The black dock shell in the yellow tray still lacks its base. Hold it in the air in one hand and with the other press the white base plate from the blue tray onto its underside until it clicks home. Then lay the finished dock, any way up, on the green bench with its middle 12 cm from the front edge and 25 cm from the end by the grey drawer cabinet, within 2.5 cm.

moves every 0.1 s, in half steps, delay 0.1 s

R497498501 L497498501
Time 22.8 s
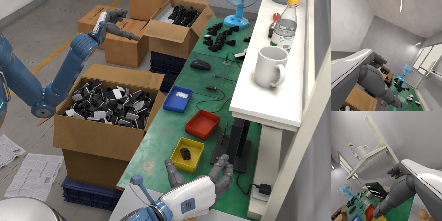C540 R532686414514526596597480491137t521485675i530648677m506649678r482650673l460647646e404743358 L469672602583529548540531414136t521515675i530352677m506351678r482350673l460353646e368757564

Li499500500m500502500
Li497500500m500527498r500515502l500503502
Li494500500m501563479r501559491l502531509
Li493500499m502578446r502584458l509576494
Lm503556439r503572424l511587455
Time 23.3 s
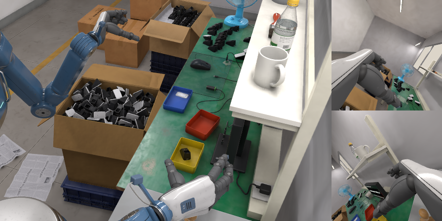C540 R532686415514526596598480491137t521485675i530648677m506649678r482650673l460647646e404743358 L469672602583529548540531414119t521516675i525352677m506399667r483391671l461372653e368757564

Lm502524456r501534433l506556432
Lr501506464l502516451
Lm500502491l501499480
Lm500500493r501500497l501498494
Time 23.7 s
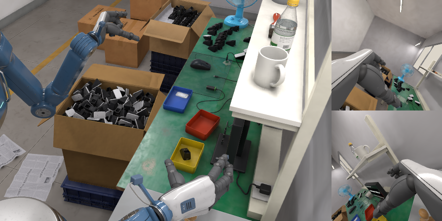C540 R532686415514526596598480491137t521485675i530648677m506649678r482650673l460647646e404743358 L469672602583529549540531414097t521516675i522357678m509438612r485443596l469446590e368757564

hold
Ri501500500m501500500r500485502l500497502 Ll500499496
Ri503500500m502500500r501441491l502469509
Rm503500500r502416458l509424494
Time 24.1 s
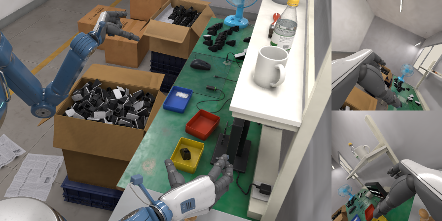C540 R532686415514526596598480491137t521485675i530648677m506649678r482641674l460645647e404743358 L469672602583529549540531414097t521516675i522357678m509438606r486443593l470444585e368757564

Ri503501500r503428424l511413455
Rr501466433l506444432
Rr501494464l502484451
Rl501501480
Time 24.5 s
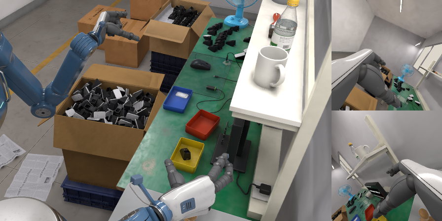C540 R532686415514526596598480491137t521484675i534649677m509649678r485556599l470553597e404743358 L469672602583529549540531414097t521516675i522357678m509438605r486443593l469444585e368757564

Ri500499500r501501497l501501493 Li499499500
R487490506504498501500t500504501i500496501m500496500l501501495 L503504499499502502500t500497501i499502500
R473480516511496504500t500507502i500494501m500493500 L511516500500504506500t500493501i500506500
R453464530520492509500t500510501i500494499m500490500 L523530502500506511500t500490501i500509500
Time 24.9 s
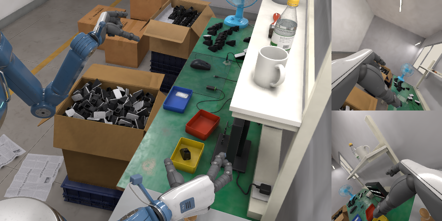C540 R531685415513524596598481491137t521486676i533641679m509647678r486557594l470555585e404743359 L469673602583530548539532413095t522514676i521358678m509438605r486443593l469444585e368757564

R436452543528490512500t500510500i500496498m500489500 L533542503500508517500t500489501i500509500e491498514
R425442549531488513500t500511500m500489500 L539550504501510520500t500490500i500510500e491496518
R422444551533486514500t500510500i500496499m500489500 L540552502501512522500t500490500i500510500e491496518
R425446549535486515500t500510500i500493500m500489500 L540554502501512522500t500489500i500511500e495496515
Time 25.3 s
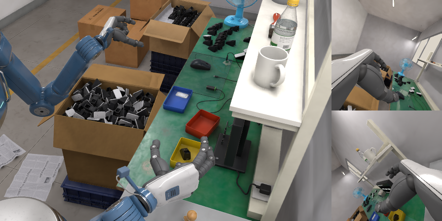C540 R518675424506506600599491495114t522500677i533635678m509633678r486557594l470555585e400747363 L477682602581539544530536412074t522500677i521371678m509438605r486443593l469444585e366757566

R431454545535486515500t500511500i500490500m500489500 L540552500501512522500t500489500i500511500e498494516
R439464540535484515500t500511500i500489500m500489500 L542554500501512522500t500489500i500511500e501494515
R445470533535484515500t500511500i500489500m500489500e474522542 L542552500499512521500t500490500i500511494e505492517
R454480526535484515500t500510500i500489500m500489500e467518516 L542552500499512521500t500491499i500511488
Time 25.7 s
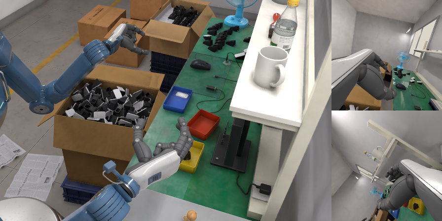C540 R504665433498483598600502503087t522513677i533623678m509619678r486557594l470555585e395753372 L485694602577551538517540410054t522487677i521385678m509438605r486443593l469444585e364756569

R461486520535486515500t500509500i500489500m500489500e464518512 L540552500501512522500t500491494i501510482
R467494516535486515500t500509500i500489500m500489500e463518514 L540552500501512522500t500490486i502509484
R469496516535486515500t500509500i500489500m500489500e462516512 L542552500501512522500t500491484i501503491
R469498516535486515500t500509500i500489500m500494500e459514502 L542550500499512521500t500497491i501503497
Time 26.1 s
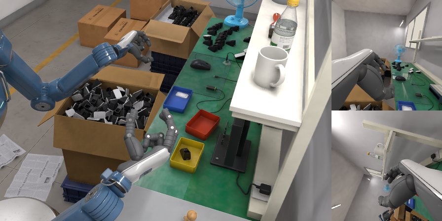C540 R496661436492459591598511513062t522524677i533609678m509605678r486557594l470555585e387757376 L494706602572562532504542409033t522474667i523400658m509438605r486443593l469444585e365754573

R469500514535486515500t500510500i500494500m500495500e460512500 L542550500501512522500t501496491i501503499
R469500514535486515500t500503500i500495500m500496500e460512500 L543550499501512522500t501495494
R471500515535486515500t500504500i500496500e461512503 L543552499501512522500i500502500
R471502515534486517500t500502499i500498499l500500499e462512505 L543552499499512521500t501497498
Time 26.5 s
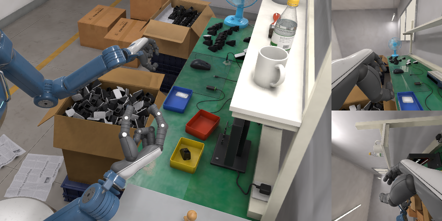C540 R490660439490437577595517526045t522533677i533600678m508598678r486557594l470555585e378759376 L503718602564572527490542410026t523468656i524403656m509438605r486443593l469444585e368752576

R474502514534488517500t500510498i500495499m500496499r500500497l500501497e462512510 L542552500500512519500t501497499
R473504516533488514500t499500500i501500500m501500500r500500501l500500499e463512514 L545550499501512520500t500502501
R474506514533488514500t500504499i500498500m500498499r500500499l501500499e465510521 L545550499501512520500t500498500
R476508513535486515500t500497501i500501501m500502501r500500502l501500501e465512526 L542552500500510519500t500499500
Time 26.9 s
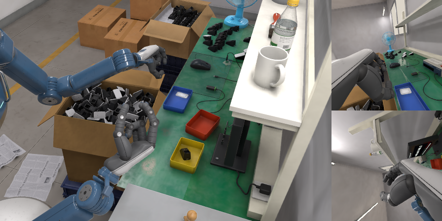C540 R485660441492420560590520538037t521538676i534596678m509596678r486557593l469556584e370762377 L512729602554581522477540411024t523466655i524403657m509438605r486443593l469444585e373749578

R476510513535486515500m500501500e466512530 L540554502498508518500
R476508513533486514500l500500501e466510536 L539554504499506515500
R476510513533488514500e464510540 L538554507498504512500
R476508513533488514500e462510552 L536556511497502509500
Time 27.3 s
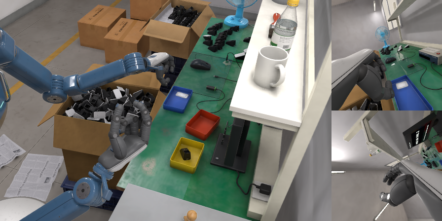C540 R482661443497408538584519551040t521536677i534597678m509597678r486557594l470556584e362764383 L520742603545587519468536412023t524465655i524403657m509438605r486443593l469444585e379747579

R479510511534488517500 L535558510497502509500
R480508510531488513500 L531552509497502508500
R482508508526490511500 L523542506498500506500
R487504506519492507500 L518528504497500503500
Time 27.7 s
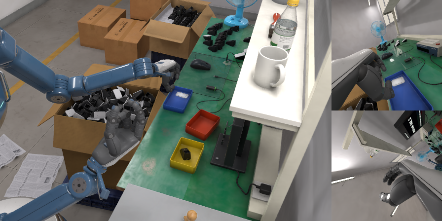C540 R478663445505402516578515561040t521536677i533597678m509597678r486557594l469556585e353766395 L526754606539591517465531412023t524465655i524403657m509438605r486443593l469444585e384745578

R490500503513494505500 L512518502
R494500500 L506508502500500500500
L501502498
R497498497500500500500
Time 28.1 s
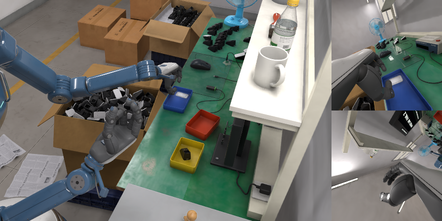C540 R477663445508401509575512565040t521536677i533597678m509597678r486557594l469556585e348766402 L528758606538591516464530412023t524465655i524403657m509438605r486443593l469444585e386745577

hold
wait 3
R497498497 L496494499
hold
hold
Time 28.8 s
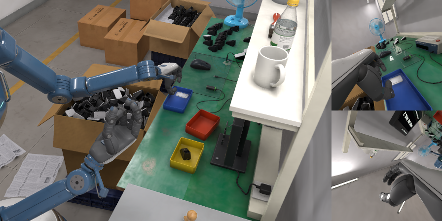C540 R477663445509401509575512565040t521536677i533597678m509597678r486557594l469556585e348766402 L528758606538591516464530412023t524465655i524403657m509438605r486443593l469444585e386745576

R497498497 L499496497
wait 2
L499496496496500505500
L503498492493500512500
L506500489486502521500
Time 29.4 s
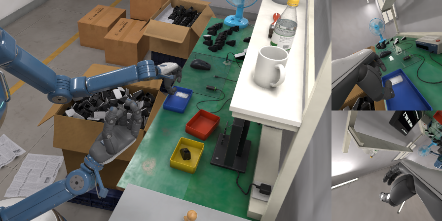C540 R477663445509401509575512565040t521536677i533597678m509597678r486557594l469556585e348766401 L528758606537592515464529411023t524465655i524403657m509438605r486443593l469444585e386745576

L508504484481504529500
L509504482478504532500
L507504479477502534500
L507506481479502535500
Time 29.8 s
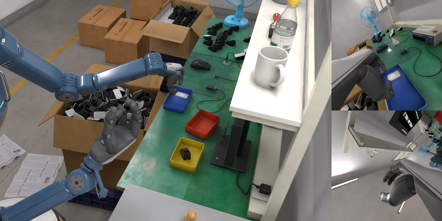C540 R477663445509401509575512565040t521536677i533597678m509597678r486557594l469556585e348766402 L529759603520598503459512410023t524465655i524403657m509438605r486443593l469444585e396740575

L508506484480504533500
L505520485482504525500
L504534489487502519500
L501538492494500511500e517488495
